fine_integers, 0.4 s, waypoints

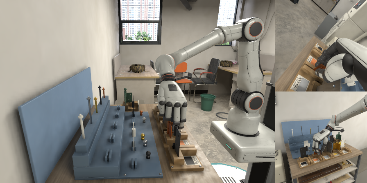R 493 191 19, 2 8 -100, -3 100 8, 1, tips 21 54 176, 33 77 178, 8 76 178, -14 61 79, -31 59 72. Base. Camera 675 801 359, -3 -96 -29, -100 4 0
49326,19094,1872,-425,31183,1261,76,2100,5426,17645,3299,7666,17810,765,7598,17850,-1436,6066,7933,-3111,5915,7189,0,0,0

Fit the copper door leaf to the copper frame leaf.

49392,19171,3774,-425,31184,1266,1972,2094,4450,17639,3298,8659,17799,803,8700,17835,-1436,5765,8583,-3061,5715,7639,-3,4,2
